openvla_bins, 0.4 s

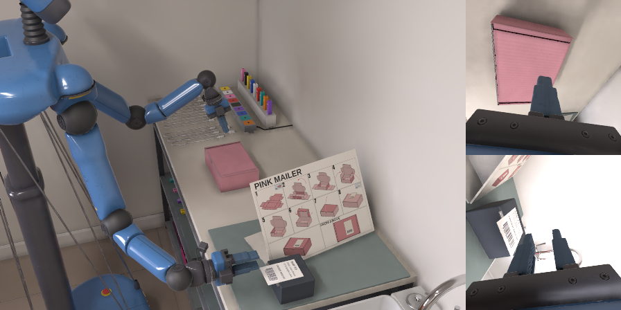R 62 310 1519, 96 -17 24, -2 -84 -54, 30. L -31 -107 2129, 33 85 41, 90 -42 15, 0. Base. Camera 1238, -2 -84 -54

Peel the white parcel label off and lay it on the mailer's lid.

132 164 150 128 129 129 82 128 128 128 128 128 128 0 128 128 128
